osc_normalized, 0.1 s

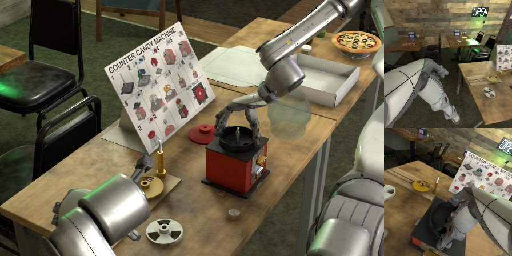R 540 -233 149, 0 22 -98, 100 2 0, 104, tips 9 -9 133, 25 112 135, 7 112 135, -11 109 132. L 443 449 392, 8 -54 -84, -99 -14 0, 104, tips 9 10 133, 25 -112 135, 6 -113 135, -11 -113 131. Base. Camera -109 1046 1092, 45 -71 -54, -85 -53 0

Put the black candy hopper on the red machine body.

[0.000, 0.000, 0.000, 0.000, 0.000, 0.000, -1.00, -0.006, -0.030, -0.019, -0.006, 0.013, -0.006, 0.000, 0.028, -0.013, 0.000, 0.035, -0.018, 0.000, 0.000, 0.000, 0.000, 0.000, 0.000, -1.00, 0.000, 0.000, 0.000, 0.000, 0.000, 0.000, 0.000, 0.000, 0.000, 0.000, 0.000, 0.000, 0.000, 0.000, 0.000]
